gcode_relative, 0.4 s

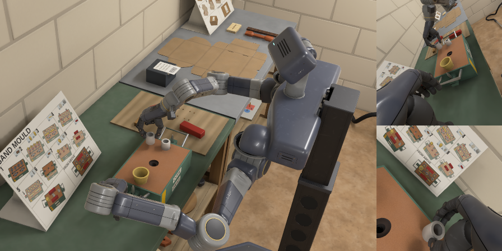R 504 80 1004, 1 0 -100, 95 30 0, 28, tips 15 24 124, 24 67 126, 6 67 125, -10 43 56, -22 41 51. L 391 479 1062, 6 -16 -98, -35 92 -17, 62, tips 15 -8 125, 21 -85 126, 4 -85 126, -13 -86 122, -28 -87 109. Base. Camera -123 1276 2109, 29 -73 -61, -91 -42 7

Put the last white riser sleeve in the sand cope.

T1 G91 G1 X-46.3 Y62.7 Z-3.0 A0.0 B0.0 C0.0 S13.0
T2 G91 G1 X0.2 Y0.3 Z-0.2 A0.0 B0.0 C0.0 S62.2
